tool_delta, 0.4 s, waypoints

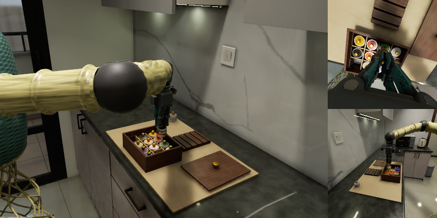R 6 490 1000, 1 100 1, 52 0 -85, 8. Base. Camera 656, 1 39 92, 100 -3 0

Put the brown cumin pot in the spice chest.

R461558508500499500492 B500500500
